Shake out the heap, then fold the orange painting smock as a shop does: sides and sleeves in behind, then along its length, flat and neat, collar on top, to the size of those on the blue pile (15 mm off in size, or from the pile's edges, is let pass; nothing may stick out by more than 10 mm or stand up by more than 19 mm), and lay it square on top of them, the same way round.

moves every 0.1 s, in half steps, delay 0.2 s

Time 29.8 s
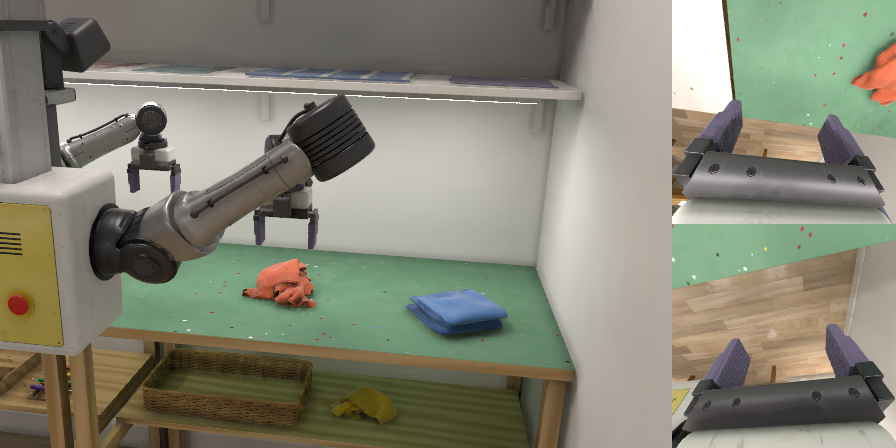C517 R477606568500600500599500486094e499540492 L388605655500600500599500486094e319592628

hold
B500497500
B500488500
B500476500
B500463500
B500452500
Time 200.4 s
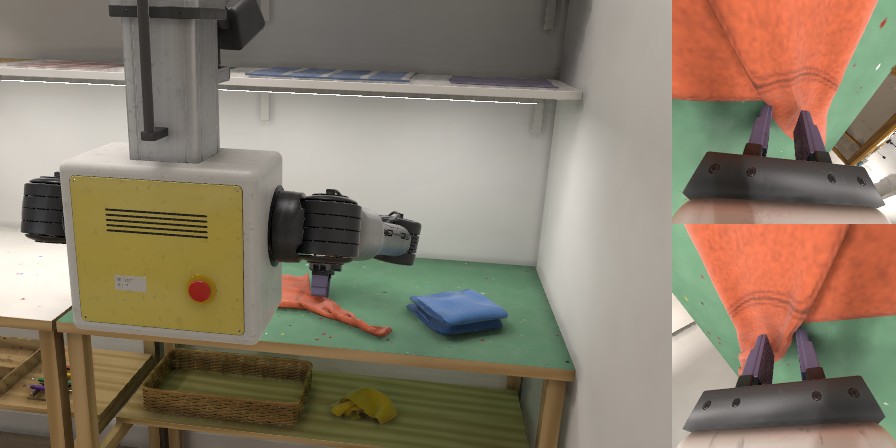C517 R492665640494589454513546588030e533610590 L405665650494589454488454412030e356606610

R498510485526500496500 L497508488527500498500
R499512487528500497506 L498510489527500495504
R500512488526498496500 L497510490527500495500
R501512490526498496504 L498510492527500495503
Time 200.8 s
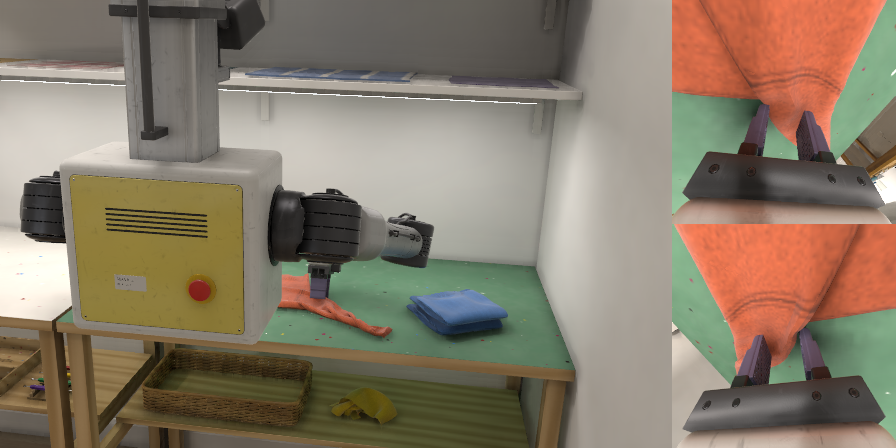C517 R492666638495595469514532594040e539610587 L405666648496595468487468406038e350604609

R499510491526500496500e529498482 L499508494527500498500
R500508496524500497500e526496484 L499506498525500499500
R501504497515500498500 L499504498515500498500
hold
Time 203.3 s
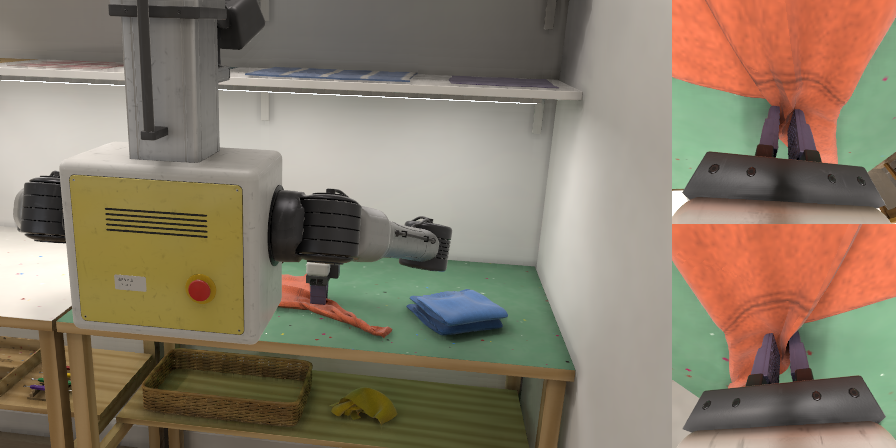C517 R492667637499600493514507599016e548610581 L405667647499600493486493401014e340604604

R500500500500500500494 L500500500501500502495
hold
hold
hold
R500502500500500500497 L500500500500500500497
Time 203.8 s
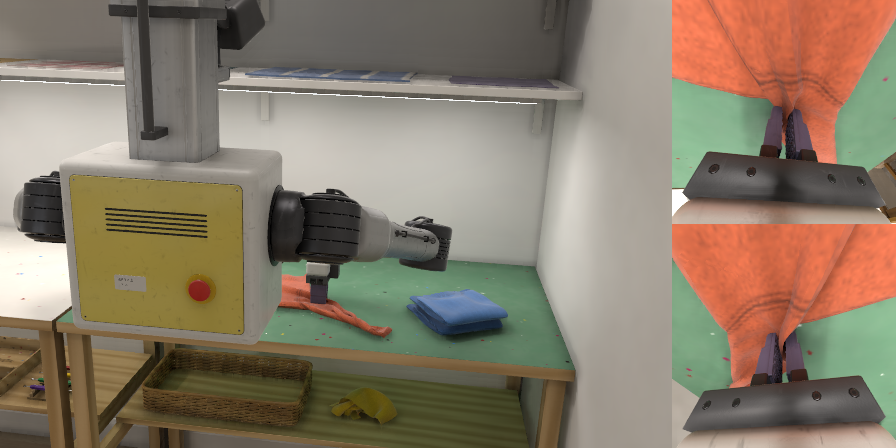C517 R492667637499600493514507599009e548610581 L405667647499600493486493401009e340604604

hold
hold
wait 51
R501472490517500497500 L498472497517500497500
R500442481536500494500 L497444490536500494500
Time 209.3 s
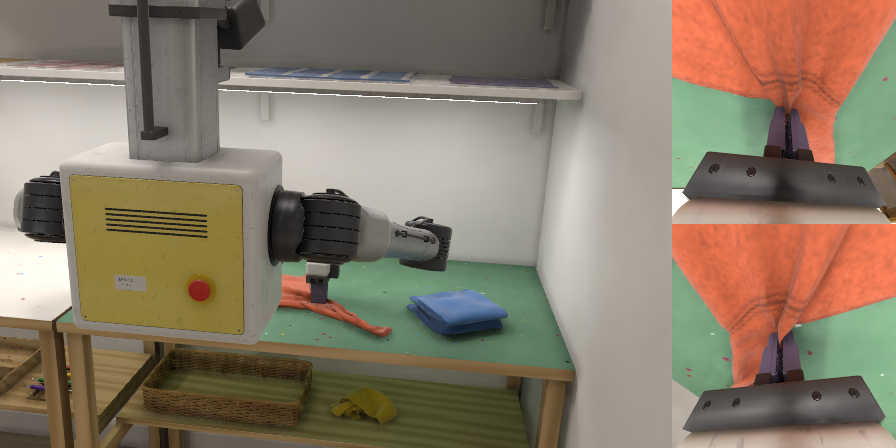C517 R492667637499600493514507599004e548610581 L405667647499600493486493401004e340604604

R497424464556500492500 L492424472554500493500
R493424450565500491500 L493426453565500491500
R491444431569500491500e552482459 L489446432571500490500
R489470416571500490500e537502461 L489470416572500491500
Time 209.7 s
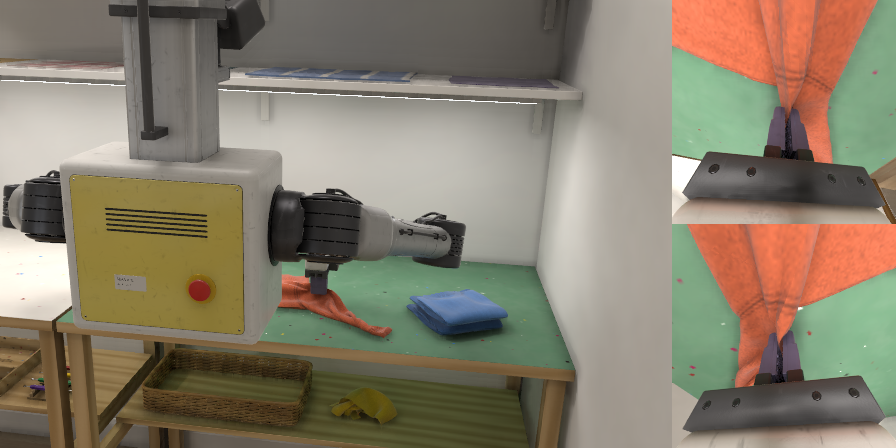C517 R492657633503599516513483598004e556606577 L404657645502599516486516402004e331600600

R487492412569500491500 L488492411568500492500
R488514418561500493500 L490514417562500490500
R489532425556500492500 L489532425558500491500
R491538431547500493500 L492538430547500493500
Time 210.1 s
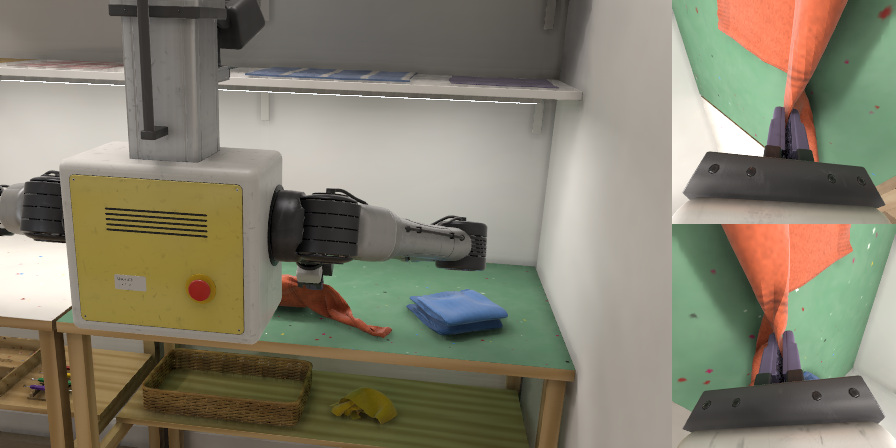C517 R490649617509577563510437577004e565607568 L402649629508578563489563423004e318602589

R491546442526500496500e488554479 L493546441526500496500e496548470
R493548462504500500500 L495548461504500500500
R497540483487500501500 L497540483488500503500
R499528494480500502500 L499528494480500505500
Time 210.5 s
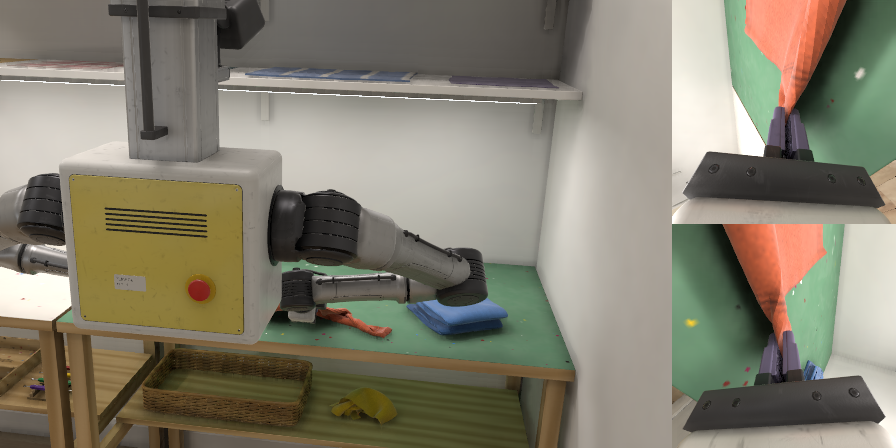C517 R488657602511554584508416553004e563620562 L400657613512553584493584447004e315614579

R502512499487500501500 L500514500
L500506500496500500500
hold
hold
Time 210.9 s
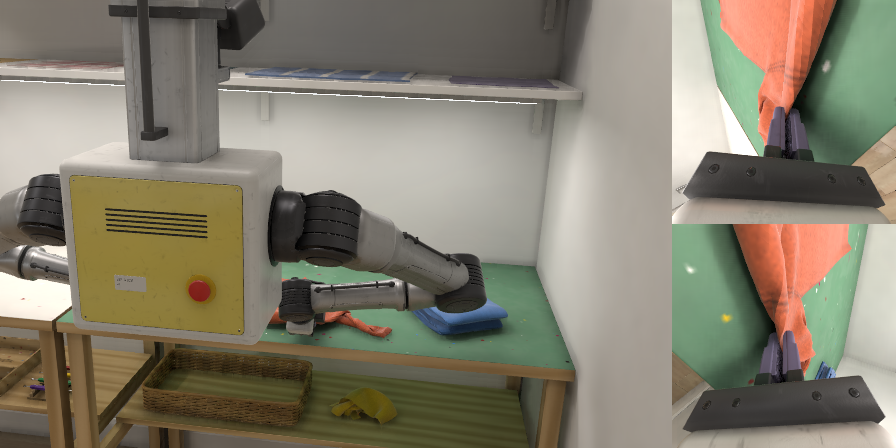C517 R487663599511561578508421561004e563622561 L399663611511561579491579440004e315616579

hold
R500500500
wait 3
R493498497509500499500 L505496497506500499500
R487494494515500498500 L511492491515500498500
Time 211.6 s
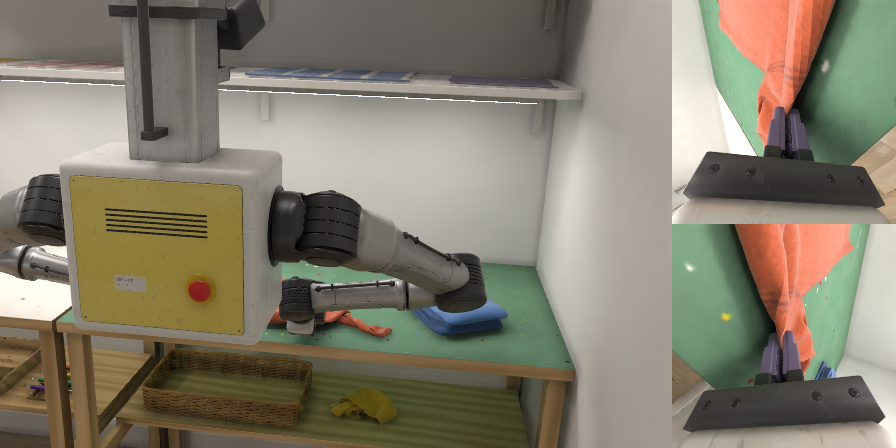C517 R487663599511562578508421561004e563622561 L399663611511561578492579439004e315616579

R483492492517500497500 L513492487518500499500
R483492492517500497500 L513494487518500499500
R489494497513500499500 L509496492512500497500
L503498498
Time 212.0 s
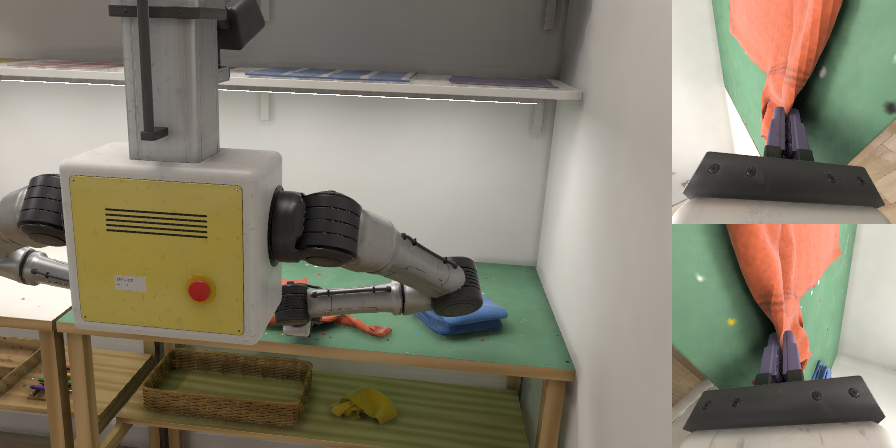C517 R485662598512555583507416554004e561625561 L401662610511555583493584446004e317619579

R500500500
hold
hold
R504504500485500502500 L497504499486500504500
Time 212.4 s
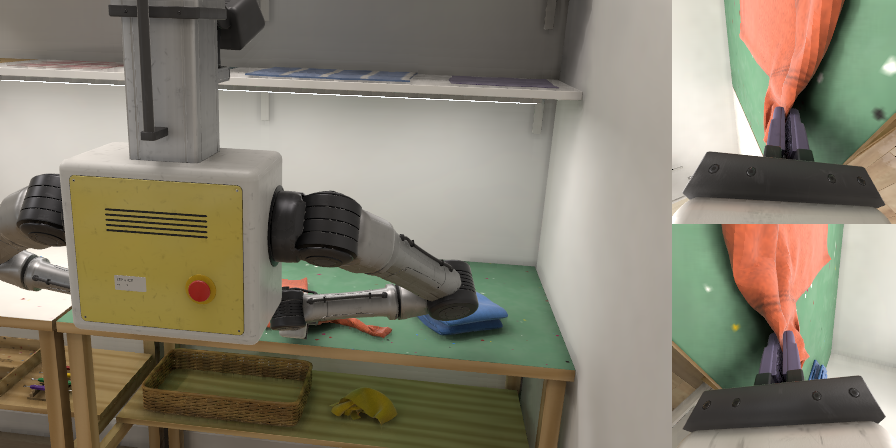C517 R484661598512550586507413549004e559626562 L402661609512550586494587451004e318621579

R506508499470500504500e510478505 L496508500471500506500
R507508500465500505500 L495506503465500505500
R507506500465500505500 L492506502464500503500e494466513
R506508499464500506500 L491508501464500506500
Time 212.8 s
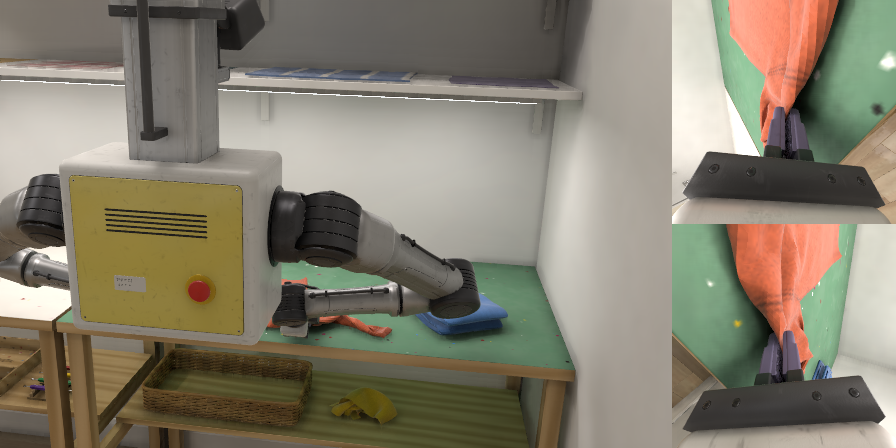C517 R485662598511561578508421561004e561623562 L402662609510561579491579440004e317617580

R506508499464500506500 L492508498464500506500
R508508498464500503500 L495508499465500505500
R508506498467500504518 L493506500467500504518
R503502498479500504500 L496504500478502502500
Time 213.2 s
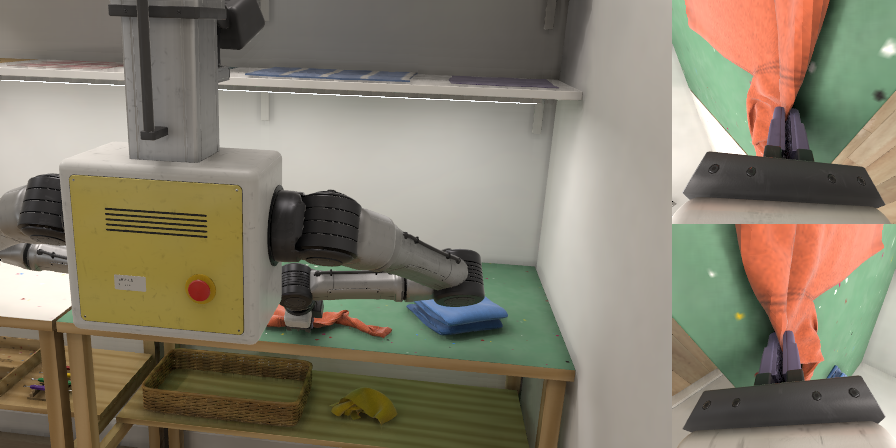C517 R486664598509578563511437577004e563620563 L400664609508577563489563423004e316613582

hold
L499500498498500501500
hold
hold
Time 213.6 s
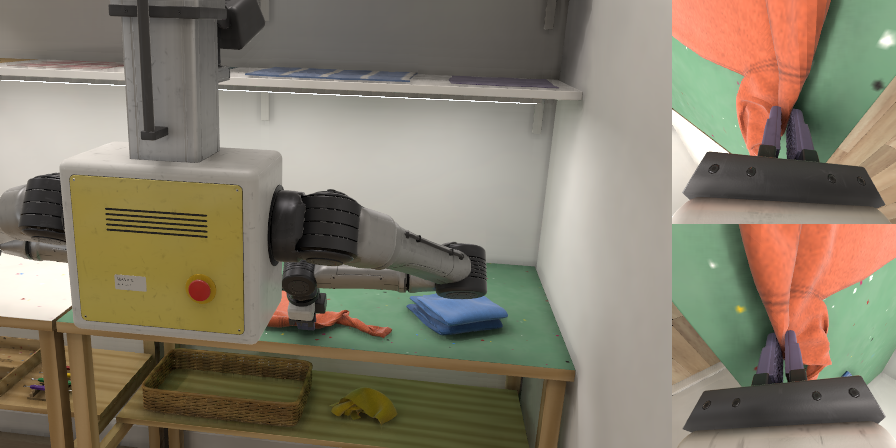C517 R487664597507587549512450586012e564617563 L399664609507587550488550414016e316609584

hold
hold
R500500500498500501503 L501500497497500499503
R500492496487500501500 L500492496487500501500
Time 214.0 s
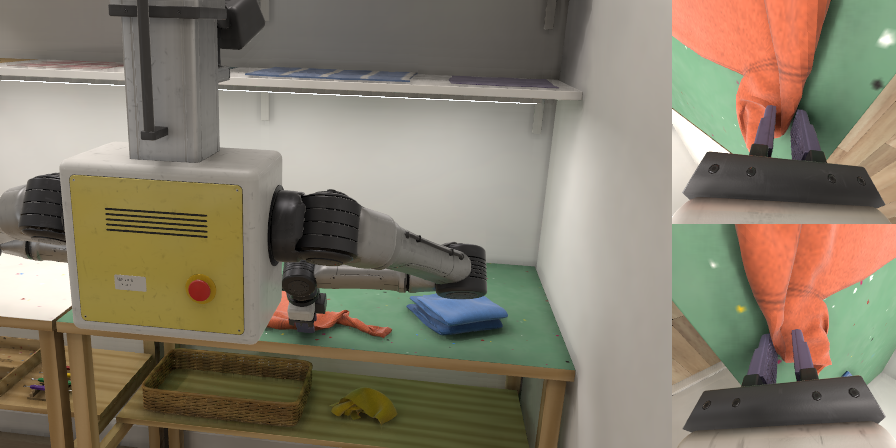C517 R487664597507587550512450586022e564617563 L399664609507587549488550414022e316609584

R500480493474500504506 L499478494474500504506
R498460489468500505500 L499460491468500505500
R497448490468502505510 L498448489470498504500
R490450499478514506500 L493454497478488499500
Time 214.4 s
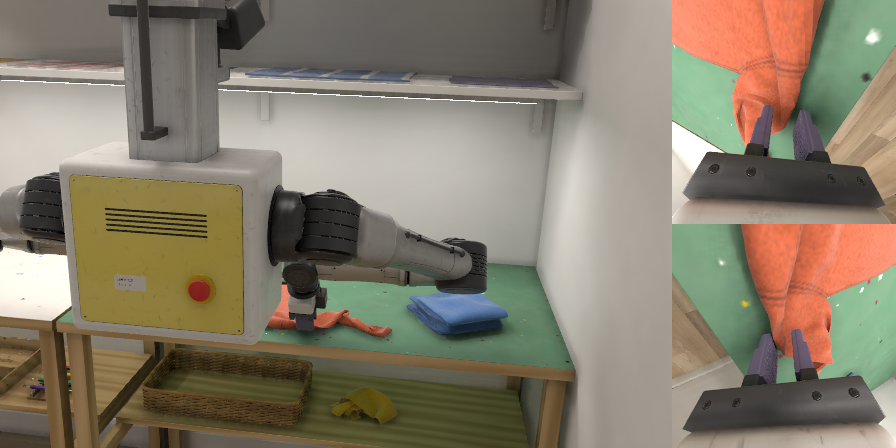C517 R487660596505593536513464592028e565613565 L399660607505593535487536408028e316605586

R484462512489526509503e483484526 L485468509485476495503e490474499
R478470518492532510500 L482476516490470492500e487476494
R477472523494534509504 L483476518493468492500e489482493
R477476523494536509500 L483478515492468495500
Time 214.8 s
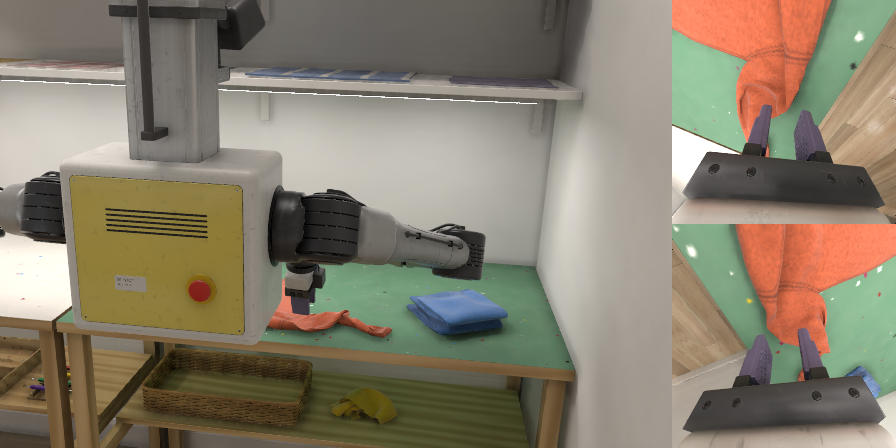C517 R484651597503597524529476593035e562609570 L397652608504597524502524403031e314600586

R477480523495536508503 L481480514492468495504
R474484523495534508500 L481480514491468494500
R471490525495534508504 L482480513491468494500
R471496525495534508500 L481482511492468495500
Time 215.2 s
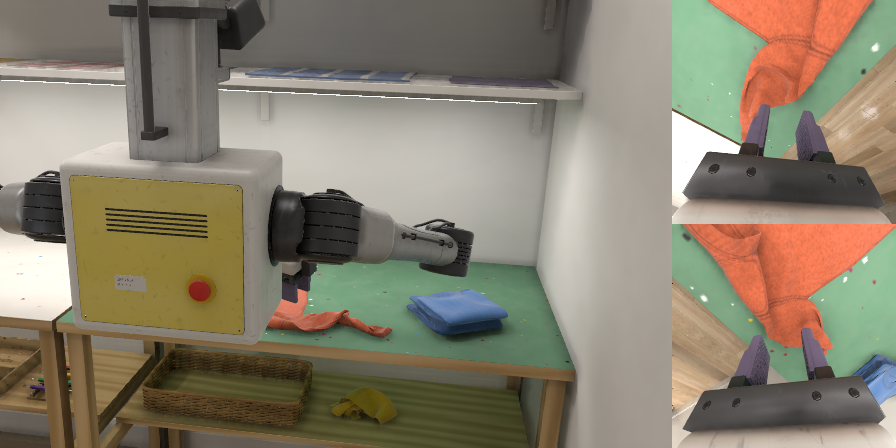C517 R478647602503598519554482583042e556610575 L393648612503598519525518405035e312597584

R471500525495534508503 L480484510493470497503
R468502524494534506500 L480484510493470497500
R466502525494534506504 L478484511493468497500
R465500528494534506500 L478484511493468497500
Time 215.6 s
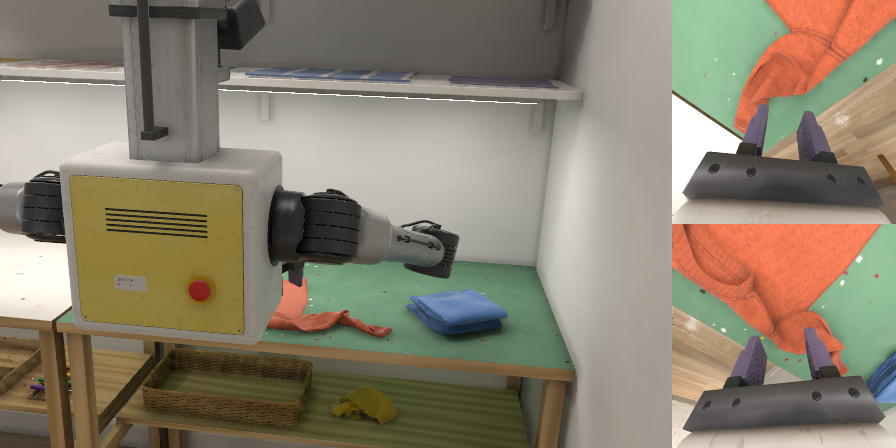C517 R473646607502599515571488569049e551612578 L389644614502599515544513411038e311596583

R464502529494536506503 L477486509492468498503
R463504527494536506500e459496525 L477486509492468498500
R461506528493534504504e463484527 L477486509493468497500
R459506529495534503500e460486527 L479486508493468497500
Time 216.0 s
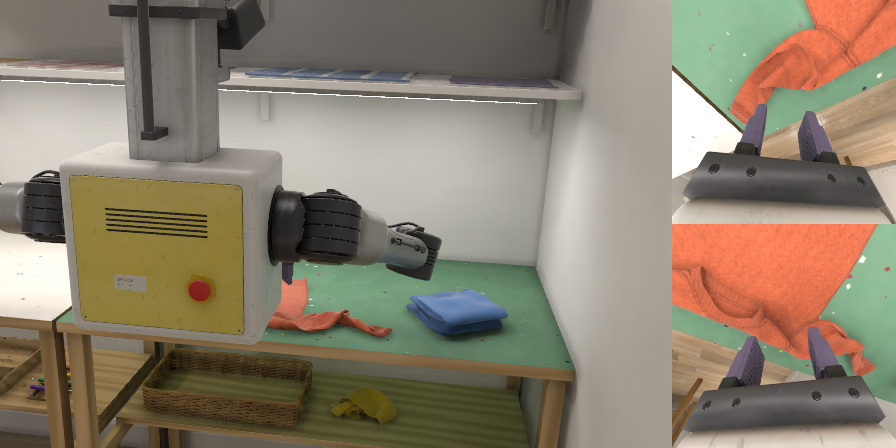C517 R465647613501600510587494549056e542615583 L385641616501600510564507424041e309594581

R458508530495534503503 L476488507493468500504
R457510529495534503500 L475488506493468500500
R455510530495534503503 L475488506493468500500
R453514531494536501500 L475490506493468500500
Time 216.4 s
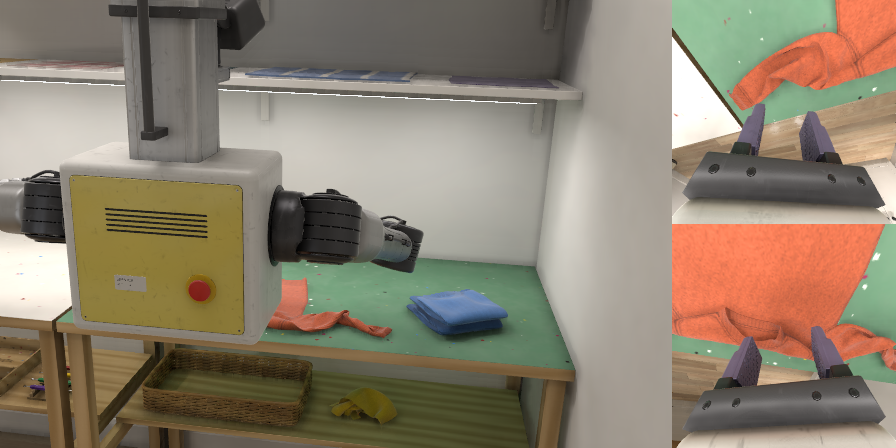C517 R457648619501600505597498525063e534613588 L380638617500600505581503441045e307592579

R456516531494534501500 L477492505494470501500
R472510519497520502500 L485496502496482500500
hold
hold
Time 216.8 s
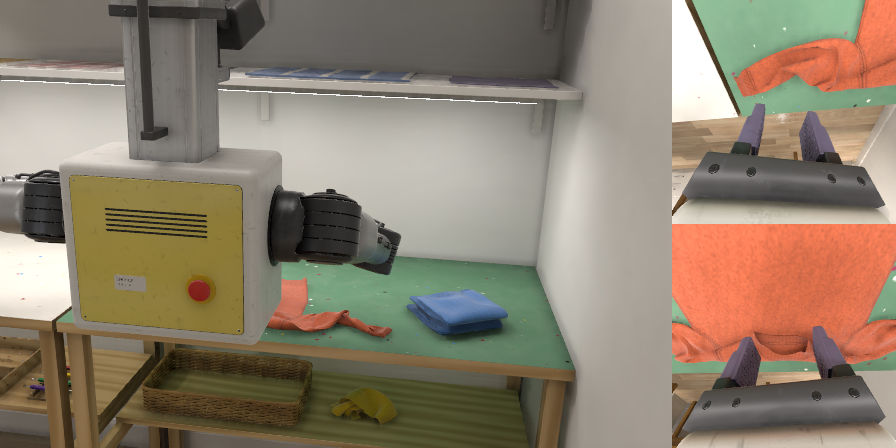C517 R447651625500600500600500500066e521616592 L375636618500600500592500461045e305591576

R502500499500500500500
hold
hold
R499524503500508500500
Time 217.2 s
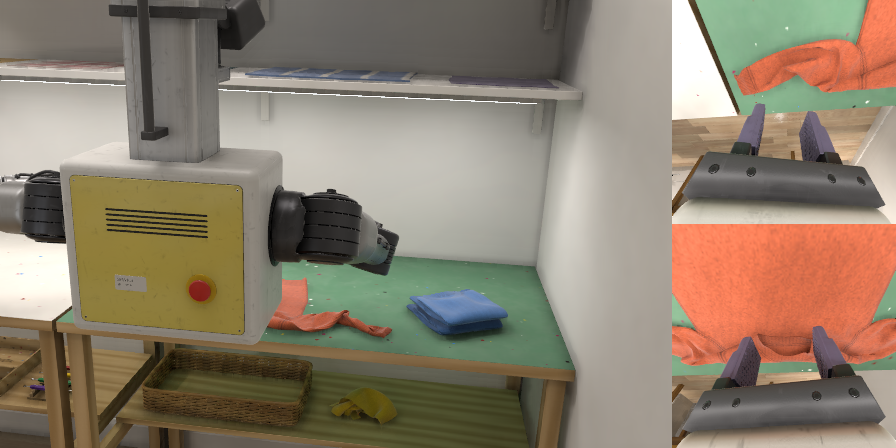C517 R447651625500600500600500500066e521616592 L375636618500600500592500461045e305591576

R500546504500516500503
R498552501500518500500
R497544499500516500500
R497538499500512500500
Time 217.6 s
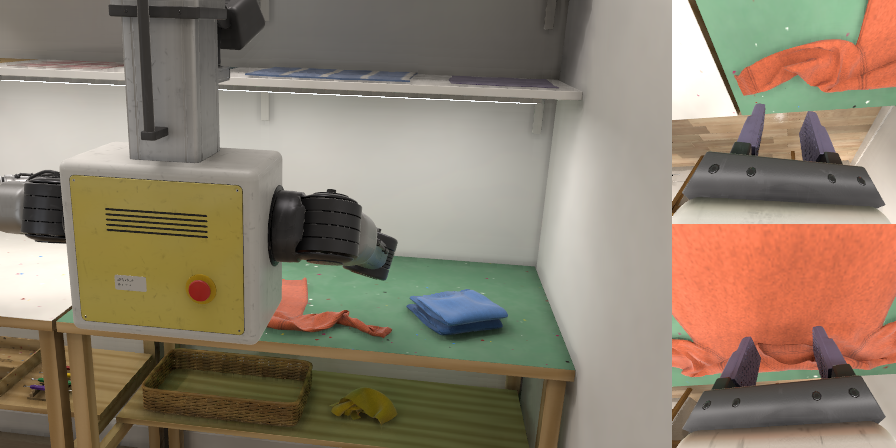C517 R447659626500600500600500491066e520620590 L375636618500600500592500461045e305591576

R499532498
R499522494
R500516488
R499508482
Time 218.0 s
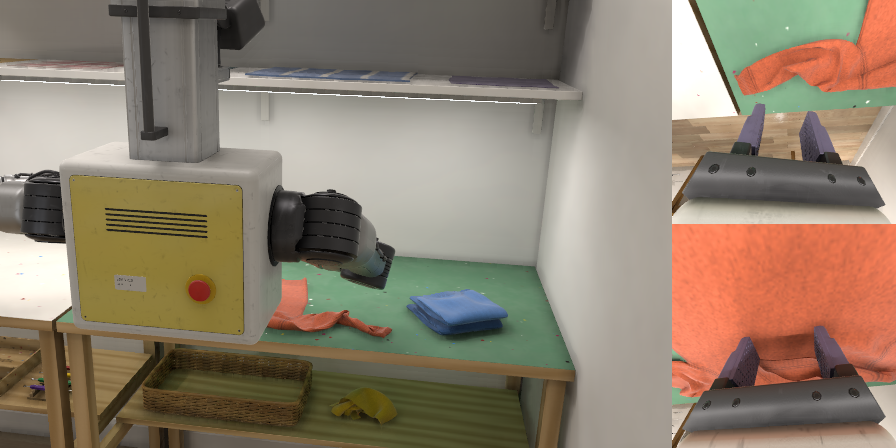C517 R446665625500600499599500486069e519623588 L375636618500600500592500461045e305591576

R498502473
R495498461500500500497
R493500450
R493500446e509508492
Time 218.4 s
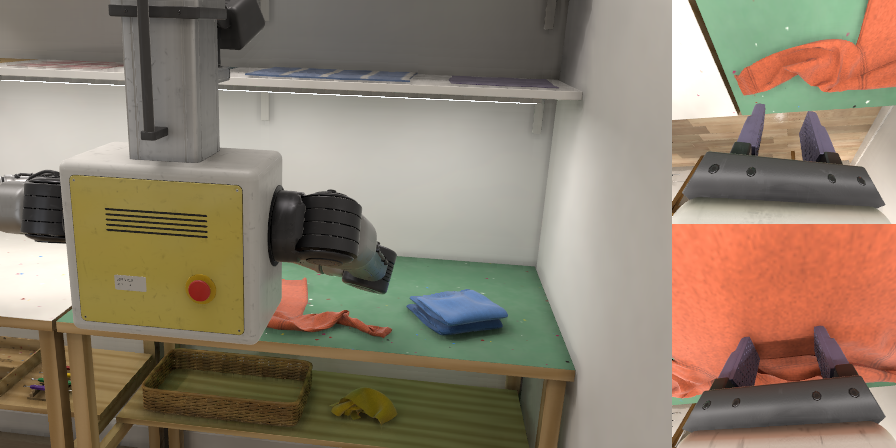C517 R446666621500600500599500486069e520625587 L375636618500600500592500461045e305591576

R493500446500500500496
R492498449
R492500451500500500503
R493500450
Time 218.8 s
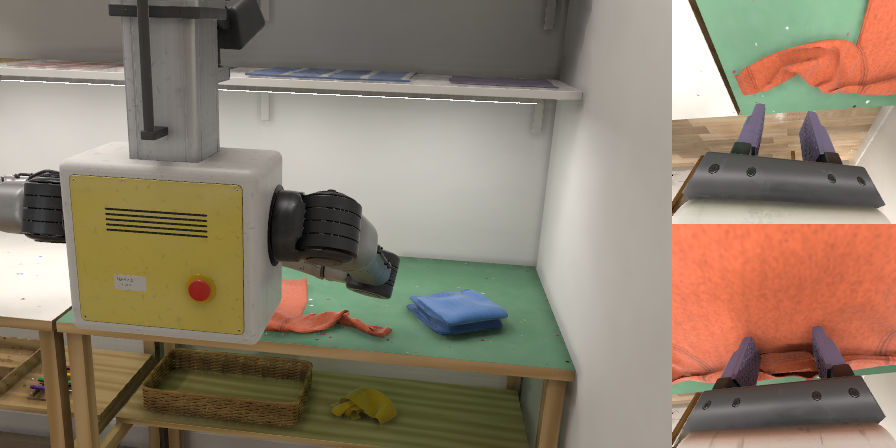C517 R444666608500600500599500486065e522628585 L375636618500600500592500461045e305591576

R493500450
R492498449
R493498450e501498502
R496500467e503492505
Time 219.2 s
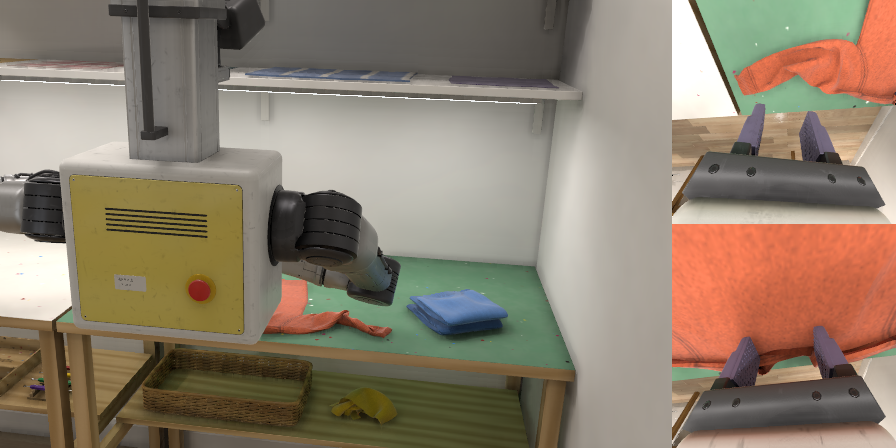C517 R443666598500600500599500486068e522631583 L375636618500600500592500461045e305591576

hold
hold
hold
hold
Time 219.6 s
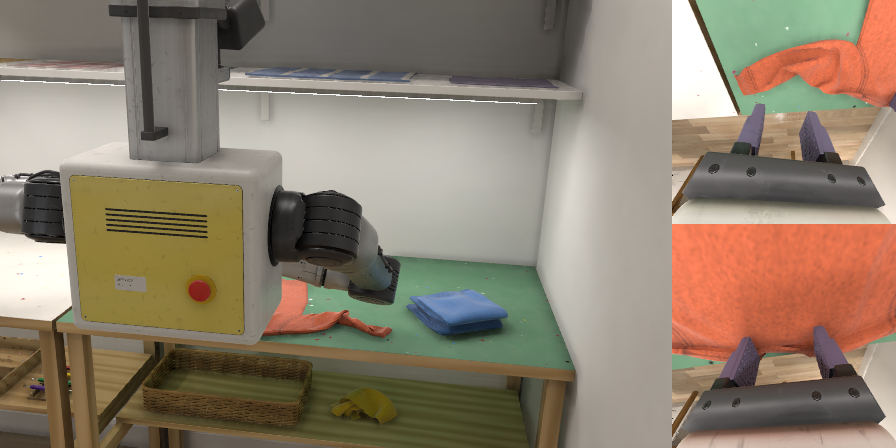C517 R442666594500600500599500486068e523630583 L375636618500600500592500461045e305591576

R497500488500500500503
R494500475500500500504
R492500472e494500501
R494498478e497490507
R498488485e499486510
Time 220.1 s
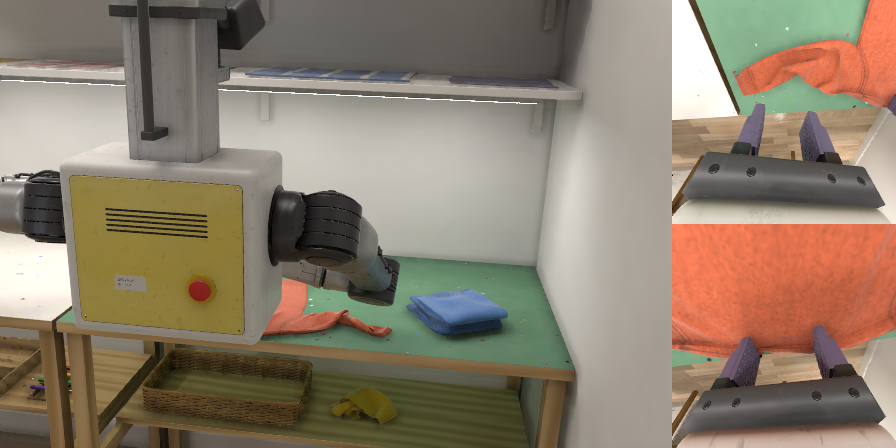C517 R441666591500600500599500486069e522630583 L375636618500600500592500461045e305591576

R500474488500500500497e500476516
R499460491e500462523
R507448496500498500495e506442529
R535444507500496500500e535440519
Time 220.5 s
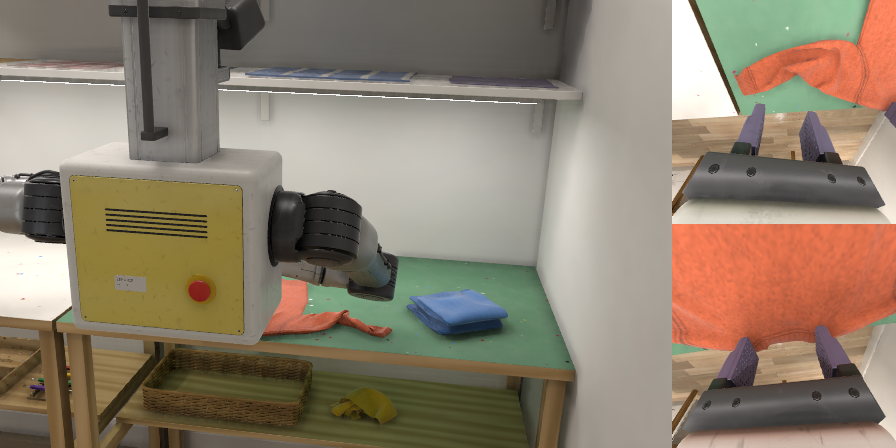C517 R441663588500600500599500486072e522628585 L375636618500600500592500461045e305591576

R566446516500494500494e567450502
R582450520498494501500
R583454517497494499497
R581460518499494498500
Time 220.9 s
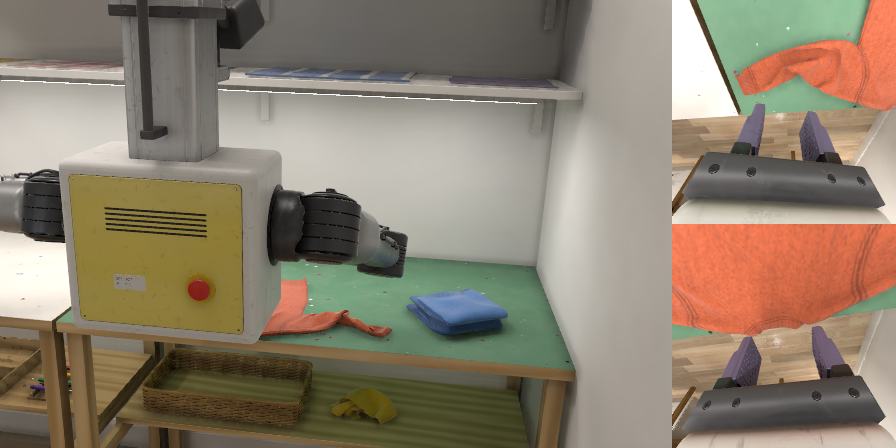C517 R448652589500600501599500489064e529616589 L375636618500600500592500461045e305591576

R581468518500492500497
R584476515500492500500
R585480514499494498497
R584482515499494498500
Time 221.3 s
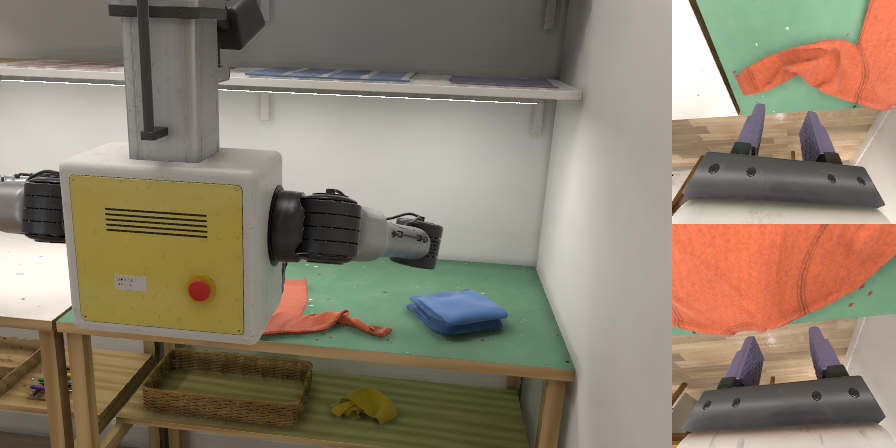C517 R465643593499600500600501494058e546609583 L375636618500600500592500461045e305591576

R584484515500494500497
R585486514500492500500
R587488513500492500497
R589490512500494500500
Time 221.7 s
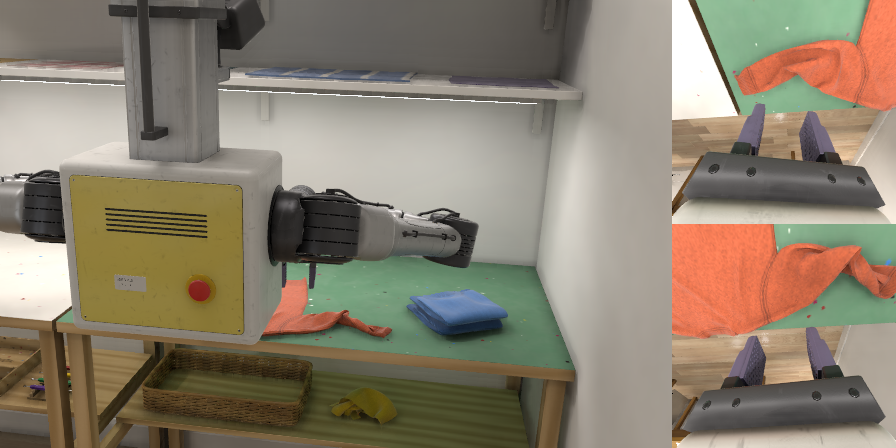C517 R483639596500600500600500498052e561603573 L375636618500600500592500461045e305591576

R588492510502494499497
R588494510501494497500e550474437
R582496509499494498500e542474442
R553498506500496500500
